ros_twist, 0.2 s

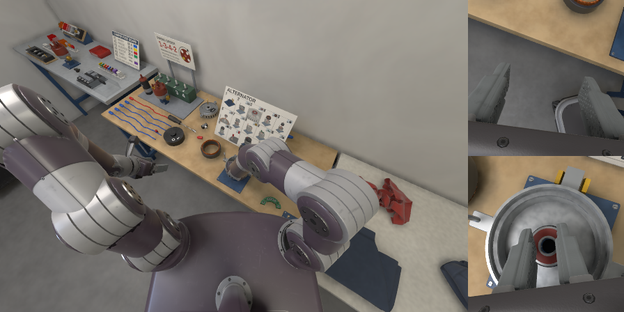R 442 -18 89, 56 -3 -83, -5 -100 0, 24. L 358 320 249, 51 -21 -83, -38 -93 1, 74. Base. Head 0 58. Camera 10 2 869, 53 0 -85, 0 -100 0

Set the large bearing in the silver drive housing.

right_twist: {linear: {x: -0.001, y: -0.019, z: 0.142}, angular: {x: 0.00, y: 0.00, z: 0.00}}
right_gripper: {position: 0.024}
left_twist: {linear: {x: 0.155, y: -0.129, z: -0.092}, angular: {x: 0.04, y: 0.02, z: -0.19}}
left_gripper: {position: 0.062}
cmd_vel: {linear: {x: 0.000, y: 0.000}, angular: {z: 0.00}}
head: {pan: 0.00, tilt: 0.00}
